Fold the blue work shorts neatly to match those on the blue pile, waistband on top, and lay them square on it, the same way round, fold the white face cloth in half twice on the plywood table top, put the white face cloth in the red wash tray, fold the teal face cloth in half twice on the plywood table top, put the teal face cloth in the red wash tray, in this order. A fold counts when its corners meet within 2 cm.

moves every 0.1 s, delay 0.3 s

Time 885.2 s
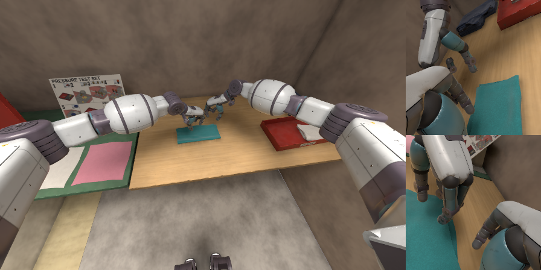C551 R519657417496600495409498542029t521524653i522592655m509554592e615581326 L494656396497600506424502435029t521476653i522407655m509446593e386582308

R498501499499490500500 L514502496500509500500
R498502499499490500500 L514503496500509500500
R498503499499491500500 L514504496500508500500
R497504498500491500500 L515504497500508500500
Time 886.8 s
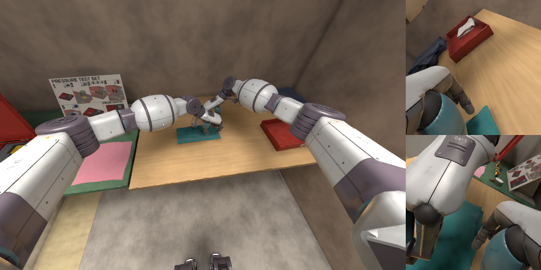C551 R515664414498600491401497489029t521524653i522592655m509554592e596586333 L519663391501600509402503481029t521476653i522407655m509446593e404586317

R500500500500500499500
L500501500
hold
hold
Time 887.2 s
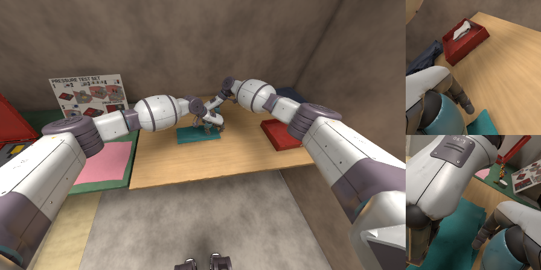C551 R515665414498600491401497485029t521524653i522592655m509554592e594587334 L521664391501600509401503485029t521476653i522407655m509446593e406587318

R500501500
R501502500 L500501500
R501504499 L500504499
R501505499 L501506499
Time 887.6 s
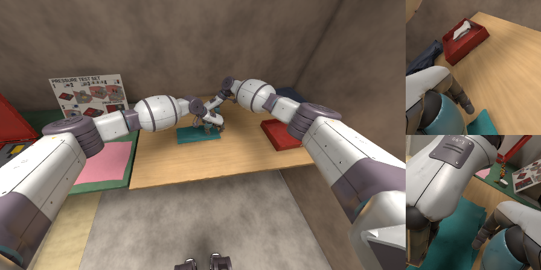C551 R515665414499600491401497485029t521524653i522592655m509554592e594586334 L521664391501600509401503484029t521476653i522407655m509446593e406587318

R501506499 L501506500500501500500
R501505500 L501505500
R501505500 L501505499
R500505500 L501505499
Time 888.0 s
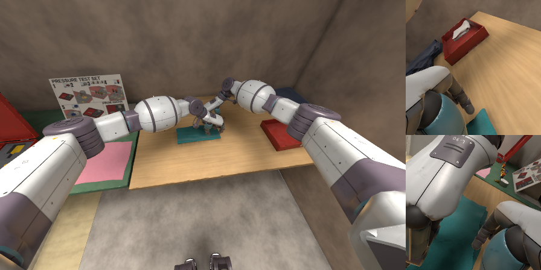C551 R515666414499600491401497485029t521524653i522592655m509554592e594587334 L522665390501600509401503484029t521476653i522407655m509446593e407588318

R500506500 L500505500
R500506500 L500506500
R501506500 L500506500
R501506500 L500506500
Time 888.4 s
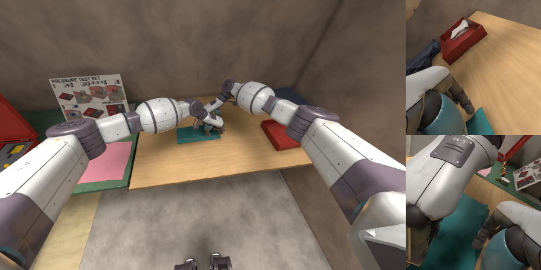C551 R515669414499600491401497485029t521524653i522592655m509554592e593588333 L522668390501600509401503485029t521476653i522407655m509446593e407589317

R500505500 L500506500
R499506500 L500506500
R499506500 L500506500
R500506500 L500505500e501500500
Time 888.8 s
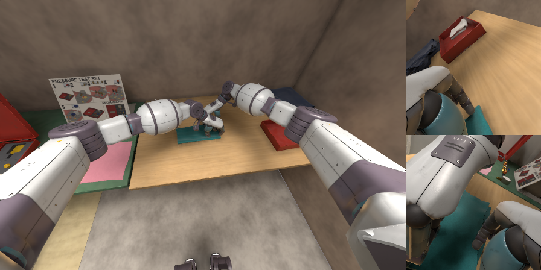C551 R516671414499600491401497485029t521524653i522592655m509554592e592590333 L522670390501600509401503485029t521476653i522407655m509446593e408590317

R500504500 L500505500e501499501
R500500500 L500500500e500501500
hold
hold
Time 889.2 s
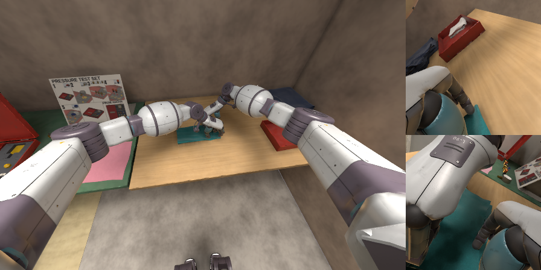C551 R515673414499600491401497485029t521524653i522592655m509554592e591591333 L522672390501600509401503485029t521476653i522408655m509446593e409591317

Li499500500
hold
Rt500499501i499500500
Rt500501501i499498500 Lt500499500i500501500
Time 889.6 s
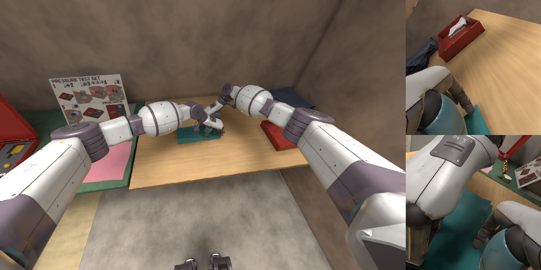C551 R515673414499600491401497485029t521524653i522592655m509554592e591591333 L522672390501600509401503485029t521476653i522408655m509446593e409591317

R500501500t500505500i500495500 Lt500495500i500505500
R500502500t500506500i501494500 L500502500
R500502500t500506500i501494500 L500503500i501505500
R500502500t500505500i501494500 Lt501496500i501505500
R500503500t500505500i501494500 Li501505500
Rt500505500i501494500 L500503501t500496500i500505500
Rt500505500i501494500 Lt500495500i500505500
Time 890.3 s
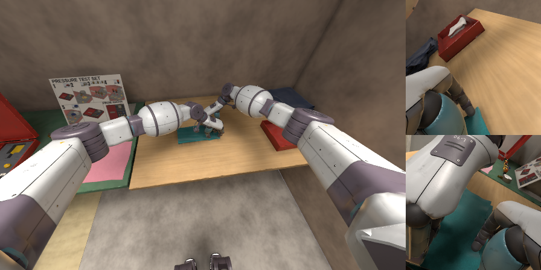C551 R515674414499600491401497485021t521529654i523587655m509554592e591591333 L522672390501600509401503485023t521473653i522412655m509446593e409592317

Rt500505500i501494500 Li500505500
R501503501t500506500i500493500 Lt501495500i501506500
Rt499506500i500493500 Lt501494500i501506500
Rt499506499i500493499 Li501506500
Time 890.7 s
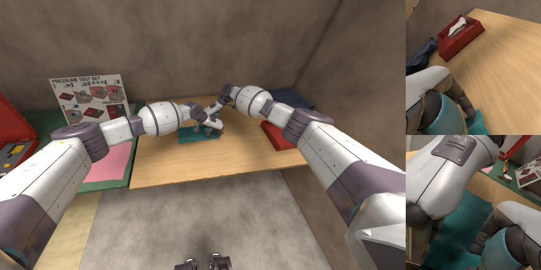C551 R515674414499600491401497485013t522535654i524581655m509554592e591591333 L522673390501600509401502485018t521470653i523418655m509446593e409592317

Rt500507499i501492499 Lt501494500i501507500
Ri501492499 Lt501494500i501507500
Rt500505500i500498500 Lt500494499i501508499
R501504501t499505500i500499499 Lt500493499i501509499
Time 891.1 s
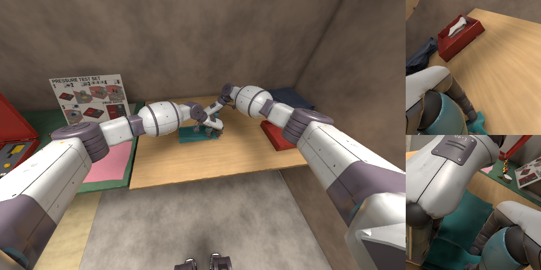C551 R515674414498600491401497485004t521540654i524575656m509554592e591591333 L522672390501600509401503485011t521466654i524423656m509446593e409592317

Rt499506499 Li501508499
R501503500 Lt501494500i501505500
Rt500507498i501492498 Lt501495499i501508498
R500503501t501511496i502486496m500500497 Lt502488497i502514496m500500496
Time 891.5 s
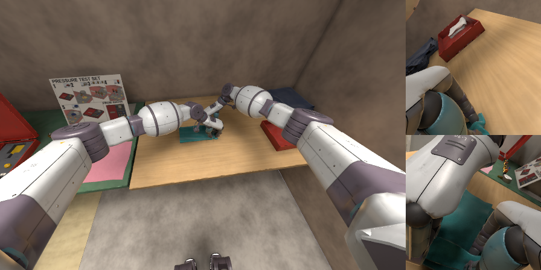C551 R515674414498600491401497485001t522543654i524574656m509554592e591591333 L522672391501600509401503485004t520461653i524429656m509446593e409592317

Rt502515495i503482495m500499496 Lt502483495i503519494
R501503501 Lm500500496
Rm500500496 Lm500500496
Rm500500496 Lt502483495i503516494m500500496
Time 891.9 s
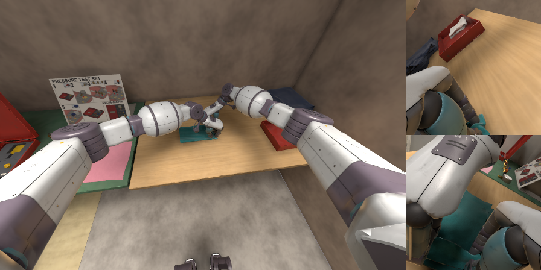C551 R515674414498600491401497485000t521546653i524572655m509554591e591591333 L522672390501600509401503485000t521459653i525433656m509445591e409592317

Ri502485495m500500496 Lm500500496
Rm500500496 Lm500500496
R501504501m500500496 Lm500500496
Rt501515495m500500496 Lm500500496
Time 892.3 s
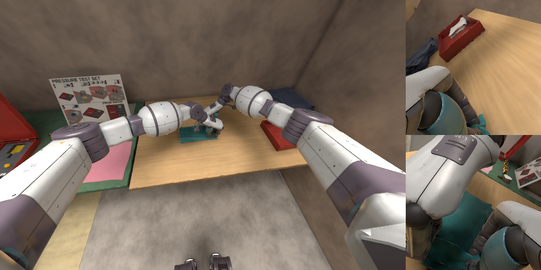C551 R515674414498600491401497485000t522546653i524571655m509553586e591591333 L522672391501600509401503485000t521459653i525435655m509445585e409592317

Rm500501497
L500504500m500499498
Rm500502498
Lm500499499
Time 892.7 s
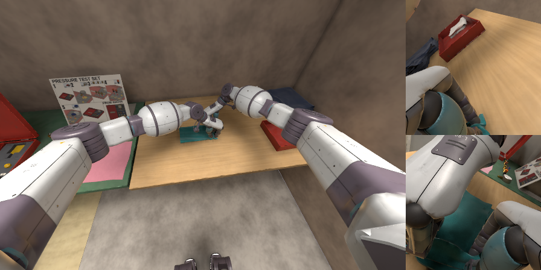C551 R515674414498600491401497485000t521546653i524570655m509554581e591591333 L522672391501600509401503485000t521458653i525434655m509445580e409592317

R502503501
hold
R502504501
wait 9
R501501501 L500502500
R501499501 L500500500
R501495501 L499496499
R500491500 L499493499
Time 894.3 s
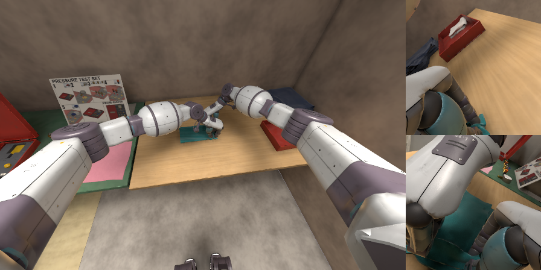C551 R515674414498600491401497485000t521546653i524570655m509556578e591591333 L522672391501600509401503485000t521458653i525434655m509444579e409592317

R499488500 L498490499
R499488499501500499500 L497489498
R498489499 L495489498
R496490498500500500500 L495490498
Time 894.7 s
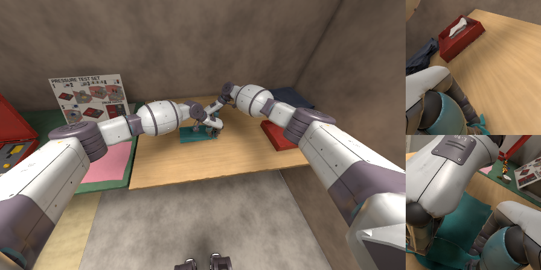C551 R515672413499600491401497485000t521546653i524570655m509556578e592590332 L521670390501600509401503485000t521458653i525435655m509444579e408591317

R494491498 L493491499499500500500
R493492498 L493492498
R494494499 L494494498
R496496499 L496496499
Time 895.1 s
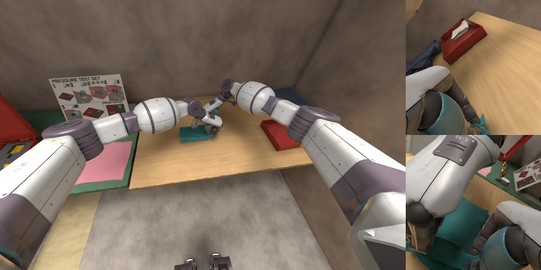C551 R514667413499600492401498485000t521546653i524570655m509556578e594588333 L520666390501600509401503485000t521458653i525435655m509444579e405589317

L498498500
R499500500
hold
hold
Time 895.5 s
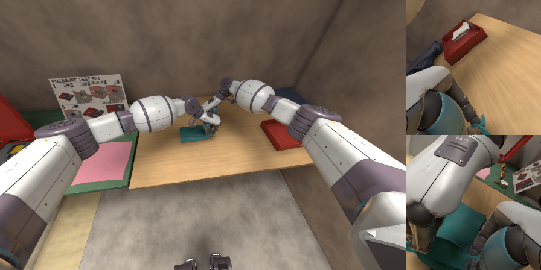C551 R512664413499600492401498485000t521546653i524570655m509556578e594588333 L517663389501600509401503485000t521458653i525435655m509444579e402587316

hold
R499499499 L497499499
R497497499 L495496499
R494494499 L492494498e492493499
R491493499 L491493498
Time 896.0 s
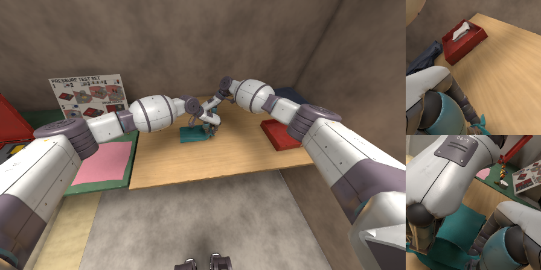C551 R511663413499600491401498485000t521546653i524570655m509556578e594588333 L517662389501600509401503485000t521458653i525435655m509444579e402587316

R490493498e496495503 L488493498
R489494498e496495503 L486493498
R488494498e495497503 L485493498
R488497497e494500503 L486496497
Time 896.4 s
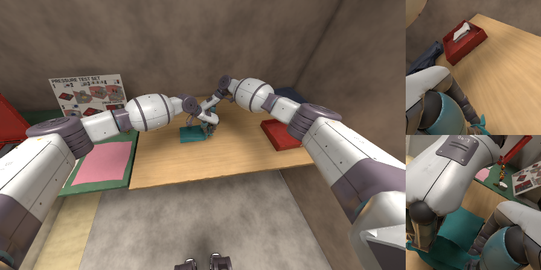C551 R509661412499600492401498485000t521546653i524570655m509556578e594587334 L514660388501600509401503485000t521458653i525435655m509444579e399585315

R488498498e494500503 L485497497500500500500
R488497499e494499503 L484497498
R487499498e493500503 L484498497
R487499498e493500503 L483499498
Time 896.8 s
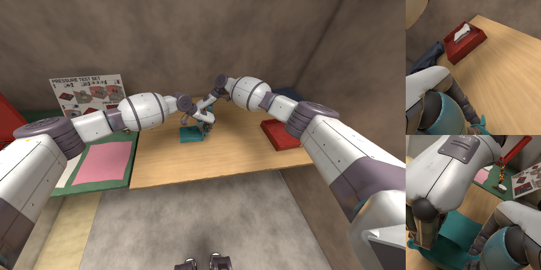C551 R504659411499600491401498485000t521546653i524570655m509556578e592586335 L508658388501600509401503485000t521458653i525435655m509444579e394583313

R487500498 L484500498
R487502498 L484503497
R487505498 L485505497
R487507498 L486508497
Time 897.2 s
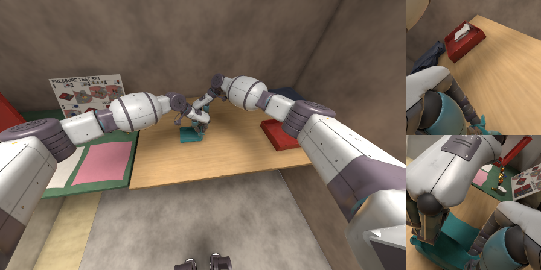C551 R499658411499600491401498485000t521546653i524570655m509556578e589585336 L501656387502600509401503485000t521458653i525435655m509444579e389582310

R488508499 L486509498
R490508499 L487510498
R492509499 L490510498
R494509499 L492510498
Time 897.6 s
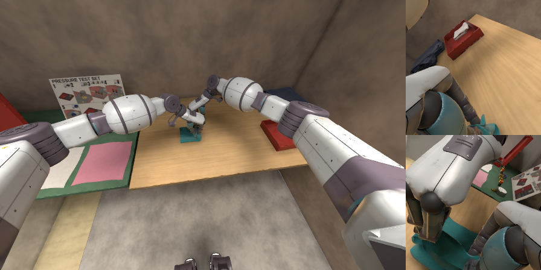C551 R493660410499600491401498485000t521546653i524570655m509556578e586587336 L495658386502600509401503485000t521458653i525435655m509444579e385583307

R496508500 L493509499
R497506500 L495507500
hold
hold
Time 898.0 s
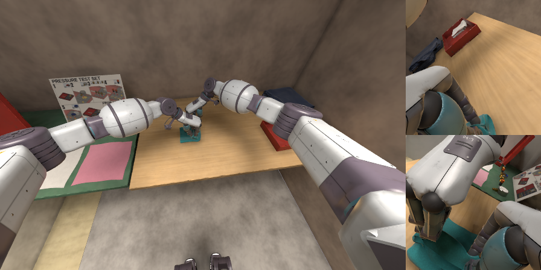C551 R489664409499600491401498485000t521546653i524570655m509556578e582589336 L490662385502600509401503485000t521458653i525434655m509444579e383585304

hold
hold
hold
R500500501500499500500
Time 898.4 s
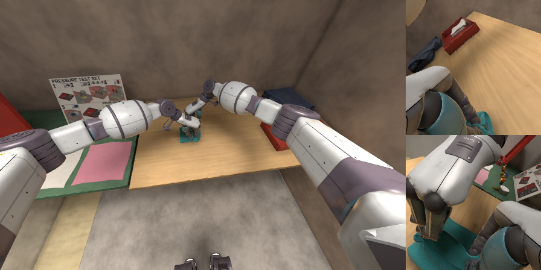C551 R489665409499600491401498485000t521546653i524570655m509556578e581589336 L489664385502600509401503485000t521458653i525434655m509444579e382586304

L500500500500499500500
R500500500500499500500 L501500500
R500500500500498500500 L502500500500498500500
R500500501499498500500 L503500500500498500500
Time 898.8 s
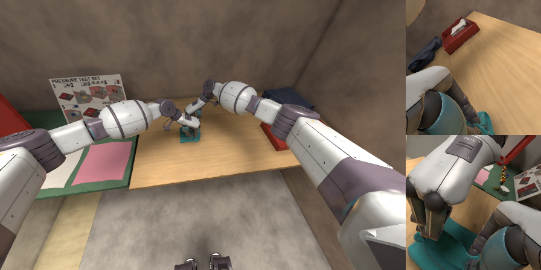C551 R489665409499600491401498484000t521546653i524570655m509556578e581589336 L489664385502600509401503485000t521458653i525434655m509444579e382586304

R499500501499498500500 L502500500500498500500e499496502
R499500501500497500500 L502500500500498500500
R500501501500497500500 L502500500500497501500
R500500501500498500500 L503500501
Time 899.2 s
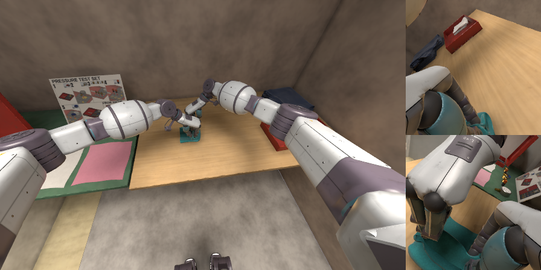C551 R489665409499600490402497482000t522546653i524570655m509556578e580589337 L490664385501600509402503482000t520458653i525435655m509444579e382586304

R500501501500498500500 L503500501500498500500
R500502501 L502502501
R499503501 L502504500
R499504500 L502504500
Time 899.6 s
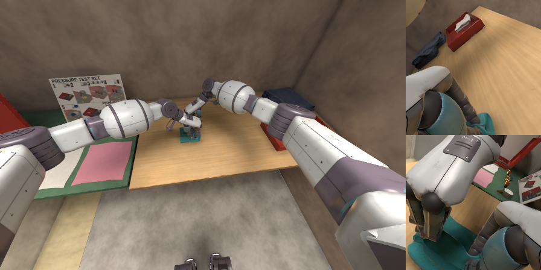C551 R488665409499600490402497479000t522546653i524570655m509556578e578589337 L491664385500600509402502479000t520458653i525435655m509444579e383585305

R499503500 L502503500
L501502500
hold
hold
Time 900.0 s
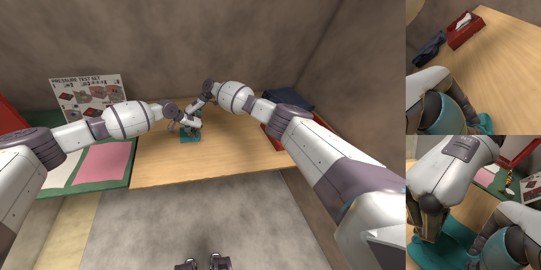C551 R488667409499600490403497478000t522546653i524570655m509556578e577590337 L492665386500600509402502478000t520458653i525435655m509444579e383585305

hold
R499501500
R498501500
R498500500
R498499500501500500500e501496501 L500500501
hold
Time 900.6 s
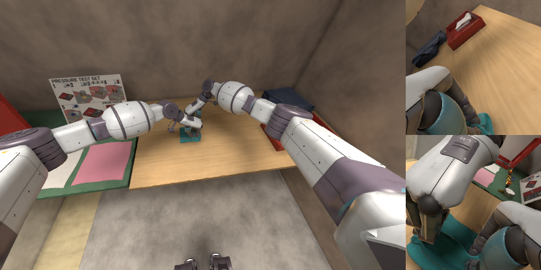C551 R488667410499600490403497478000t522546653i524570655m509556578e576590337 L492666386500600509402502478000t520457653i525435655m509444579e383586305

L500500500
hold
hold
hold
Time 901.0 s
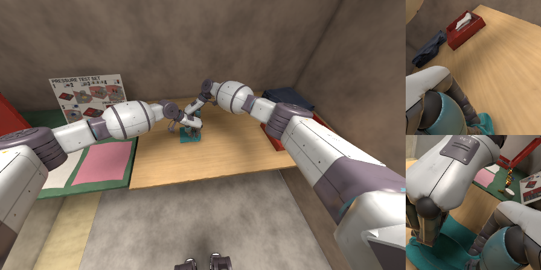C551 R487666410499600491402497478000t522546653i524570655m509556578e576589338 L492666386500600509402502478000t520457653i525435655m509444579e384586305

hold
Rt501512496i502489496m500500501 Lt502487496i501513495m500500501
Rt500499499i500501499m500500502 Lt501499499i499498499m500501506
Rt500485500i498515500m500499508 Lt501512500i497481500m500502510
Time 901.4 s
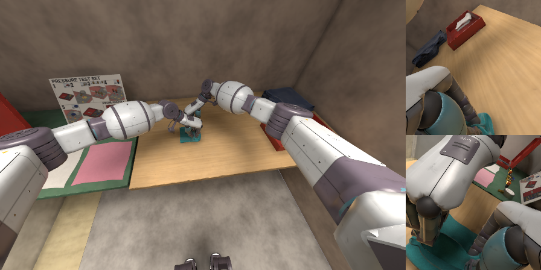C551 R487667410499600491402497478000t522546653i524570655m509556578e576589337 L492666386500600509402502478000t520457653i525435655m509444579e384586305

Rt500481500i498519500m500499512 Lt501517500i497477499m500500507
Rt500481500i498518500m500499510 Lt501518500i497477499m499500508
Rt500491500i499509500m500500506 Lt501509500i499489499m500501504
Ri500502500 Lt501502500i500497500m500501504
Ri500499500m500500502 Lm500500502
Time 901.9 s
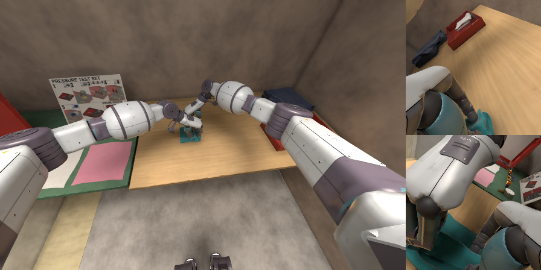C551 R487667410499600491403497478014t522534653i523582655m509555586e576589337 L492666386500600509402502478014t521467653i523419655m509446587e384586305

Rt500501500 Lt500499500
Li500501500
Lt500497500i500502500
Lt500492499i500507499m500500497
Lt500487498i501512498m500501496
Lt500490499i501509499m500501496
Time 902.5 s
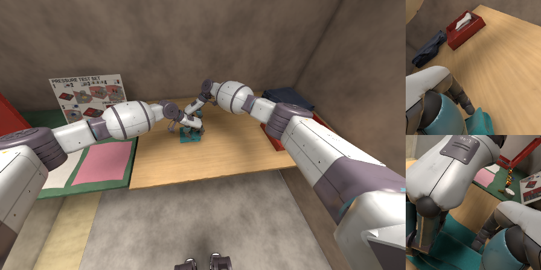C551 R487667410499600491403497478027t522525653i522590655m509554593e576589337 L492666386500600509402502478027t522475653i522409655m509446593e384586305

Lt500496500i500504500m500500496
Li500499501m500500496
Lm500500496
Lt500501501m500500497
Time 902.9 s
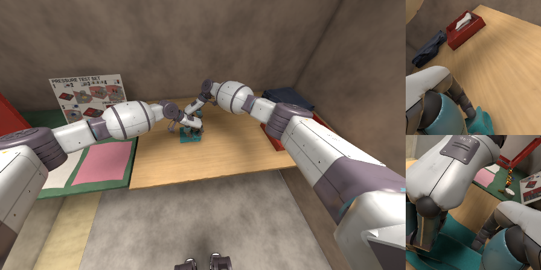C551 R487667410499600491403497478026t522526653i522590655m509554593e576589337 L492666386500600509402502478010t522464652i523419653m509447589e384586305

Lm500499499
Lm500499501
Lm500499503
Lm500500504
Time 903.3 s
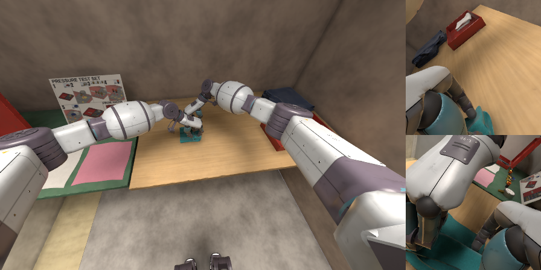C551 R487667410499600491403497478026t522526653i522590655m509554593e576589337 L492666386500600509402502478011t522464653i523418654m509446584e384586305

Lt500501500i500499500m500500504
R500499500 L500499500
R500497500 L500497500501500499500m500500502
R500495500 L500494500m500500502
R499493500 L499493499
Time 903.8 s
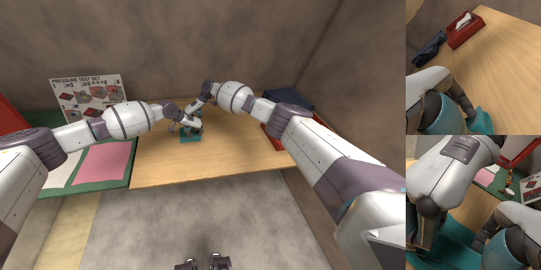C551 R487667410499600491403497478026t522526653i522590655m509554593e576589337 L492666386500600509402502478012t521465653i523418654m509446588e384586305

R499491500499501500500 L499491500t500506500i499496500m500500503
R499489500 L499490500t500509500i499493500
R499489499 L499489500
R498489499 L498489499
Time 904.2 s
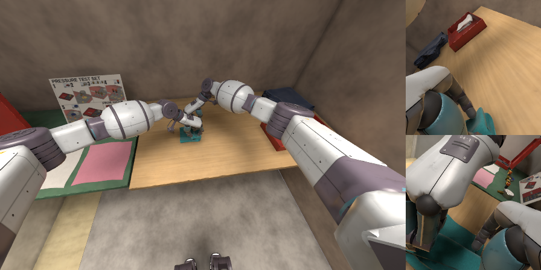C551 R487665410499600491402497478026t522526653i522590655m509554593e577588338 L492664386501600510402503478013t521465653i523417654m509446590e383585304

R498489500 L498488499
R498488500 L498488499
R498489500 L497490499
R498491500 L497491499
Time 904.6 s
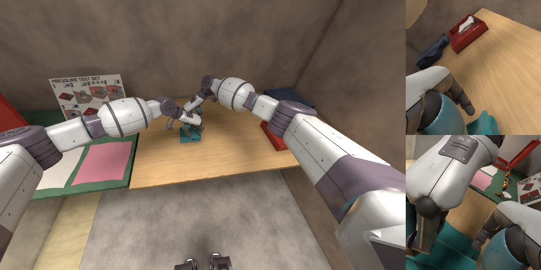C551 R486660409499600490402497479026t522526653i522590655m509554593e578587338 L491659386501599510402503478025t521474653i522410654m509446593e381583304

R498493500 L497492499
R498494500 L498494499e497493501
R499496500 L499497499
L499498500
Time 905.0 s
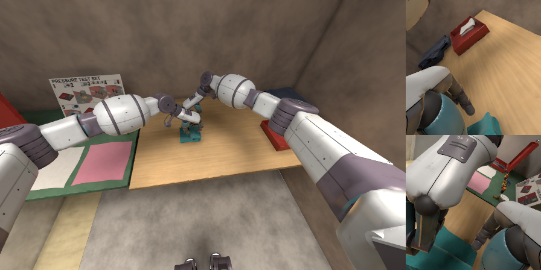C551 R485656410499600491402497479026t522526653i522590655m509554593e578585339 L490655385501600510402503478025t521474653i522410654m509446593e380581304

R500499500
hold
hold
Rt500497500i500503500 L501500500500500501500t500504500i499496500
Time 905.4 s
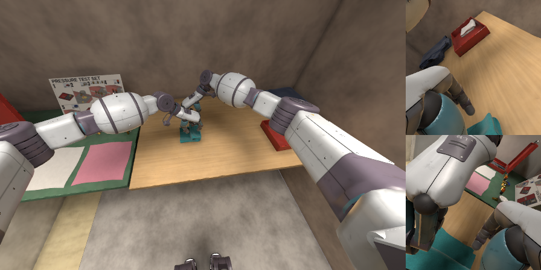C551 R485654409499600490402497479026t522526653i522590655m509554593e579584339 L489653385501600510402503478025t521474653i522410654m509446593e379579304

R501500500t500493500i499507500 L502500500t500508500i499492500
R503500499500501501500t500490500i499510500 L502500500500501502500t500510500i499489500
R504501499500501502500t500489500i500511500 L502501499499501502500t500511500i499489500
R504501499500501502500t500489500i500511500e507500498 L503500499499501503500t500511500i500489500
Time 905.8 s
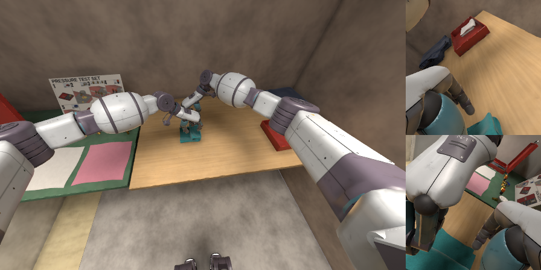C551 R485654409499600490402497479028t522524653i522592655m509554593e579584339 L489653385501600510402503478028t521476653i522408654m509446593e379579304

R503501499499501502500t500489500i500511500e506500498 L503501500499501503500t500512500i500489500
R503501499499501503500t500488500i500510500e507502498 L503500500499501503500t500512500i500489500
R504503499499501503500t500488500i500510500e507505497 L503502499499500503500t500511500i500489500
R504502499500501502500t500489500i500510500e507504497 L503501500500500503500t500510500i500491500
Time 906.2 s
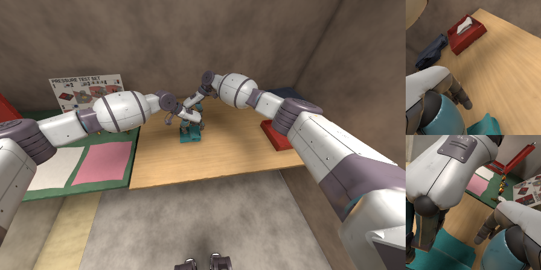C551 R486654409497599490402495480049t521511653i522606655m509554593e581585338 L490653385497600509402499480049t521489653i521394654m509446593e380578305

R503500499500501502500 L503501500500501503500
R503502499500501502500 L502502499499501504500
R503503499500501503500 L502502499499501504500
R502502500500501503500 L502502500499501503500
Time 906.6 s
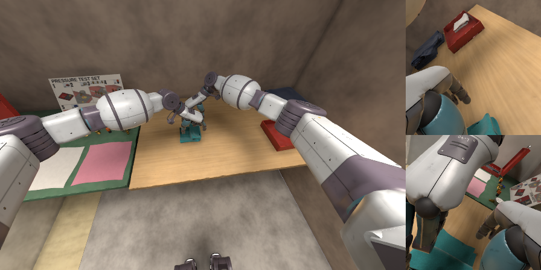C551 R488654408493599490402491482070t521496653i521620655m509554593e584586337 L491653384493599508402495480070t521504653i521380654m509446593e382577307

R502503500499501502500 L502503500499501503500
R502503500499502502500 L501503500499501503500
R502503499500502502500 L501502500500501503500
R502503499500501502500 L501503500500501503500
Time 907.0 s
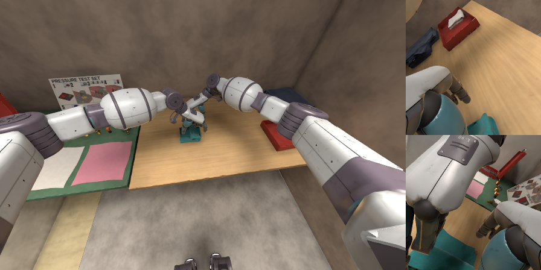C551 R489655408489599490402488483073t521495653i521621655m509554593e586588336 L492654384488599507402490482072t521505653i521379654m509446593e385576310

R501502500500501502500 L502503500499501503500
R500504500500501502500 L501504500499500503500
R500505500 L501504500
R500506500499500501500 L500505500500500501500
